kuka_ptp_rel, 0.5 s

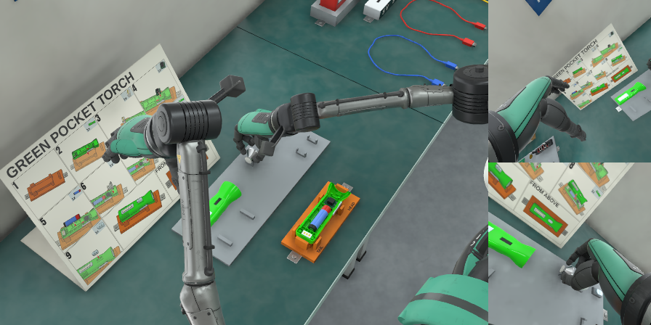R joints 68 26 -77 76 36 -57 52, 634 -66 42, 5 2 -100, 99 12 5, 10, tips 16 29 124, 15 64 126, 6 43 74, -10 40 66, -22 39 59. L joints 76 44 -32 99 54 -105 30, 548 258 374, 0 0 -100, -100 0 0, 96, tips 15 12 123, 21 -106 124, 4 -106 125, -12 -107 122, -28 -104 102. Torso joints 271. Camera 47 624 1157, 41 -47 -79, -75 -66 1

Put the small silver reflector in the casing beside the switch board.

R: PTP_REL {A1 -0.46, A2 -0.51, A3 -0.12, A4 -1.03, A5 -0.40, A6 0.74, A7 -0.02}
R: GRIP(0.0)
R: SET_thumb({thumb_x 0.0, thumb_y 6.0, thumb_z -1.2})
R: SET_index({index_x 1.0, index_y -7.4, index_z -1.3})
R: SET_middle({middle_x 0.1, middle_y -0.1, middle_z -0.9})
R: SET_ring({ring_x 0.0, ring_y -0.1, ring_z -1.5})
L: PTP_REL {A1 0.02, A2 -0.04, A3 -0.04, A4 -0.14, A5 -0.03, A6 0.06, A7 -0.07}
